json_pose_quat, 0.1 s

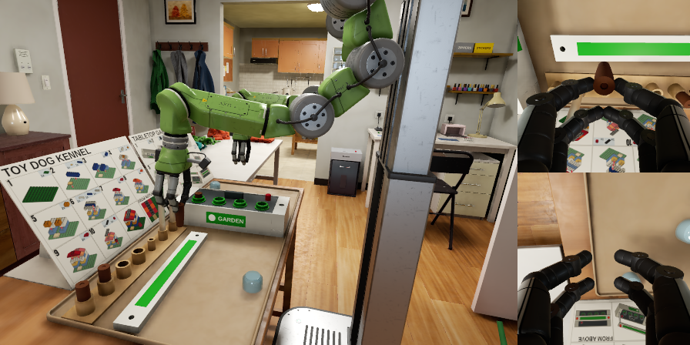R 457 -275 127, 0 0 -100, 0 100 0, 24, tips 18 -20 146, 18 20 147, -18 20 147, -18 -20 146. L 463 290 150, 10 2 -99, -4 100 1, 18, tips 19 17 146, 18 -17 146, -18 -6 143, -18 7 143. Base. Camera 82 923 453, 23 -93 -29, -97 -25 3
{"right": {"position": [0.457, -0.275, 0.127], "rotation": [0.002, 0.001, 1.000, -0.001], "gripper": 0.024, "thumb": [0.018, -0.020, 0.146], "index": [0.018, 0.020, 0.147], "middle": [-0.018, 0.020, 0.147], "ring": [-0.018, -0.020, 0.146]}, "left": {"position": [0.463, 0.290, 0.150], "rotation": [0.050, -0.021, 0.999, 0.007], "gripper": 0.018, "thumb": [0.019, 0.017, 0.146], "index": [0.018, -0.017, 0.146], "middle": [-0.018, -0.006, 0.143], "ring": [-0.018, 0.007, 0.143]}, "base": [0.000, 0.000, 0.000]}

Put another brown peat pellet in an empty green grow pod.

{"right": {"position": [0.458, -0.275, 0.127], "rotation": [0.002, 0.001, 1.000, 0.000], "thumb": [0.018, -0.019, 0.147], "index": [0.018, 0.019, 0.147], "ring": [-0.018, -0.019, 0.146]}, "left": {"position": [0.446, 0.240, 0.157], "rotation": [0.047, -0.096, 0.994, 0.006], "gripper": 0.003, "thumb": [0.019, 0.008, 0.143], "index": [0.018, -0.004, 0.142], "middle": [-0.018, -0.003, 0.141], "ring": [-0.018, 0.003, 0.142]}}
